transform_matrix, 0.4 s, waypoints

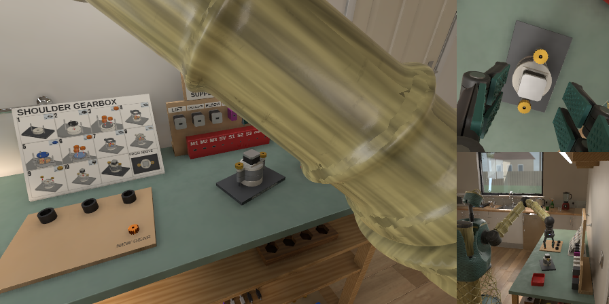R 137 -752 1036, 0 1 -100, -42 91 0, 60. Camera 365 -162 1263, -20 -86 -47, -97 24 -3
matrix: -0.909 -0.417 0.001 0.137 -0.417 0.909 0.006 -0.752 -0.003 0.005 -1.000 1.036; gripper: 0.060

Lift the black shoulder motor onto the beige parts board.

matrix: -0.909 -0.417 -0.001 0.137 -0.417 0.909 0.001 -0.751 0.000 0.002 -1.000 1.013
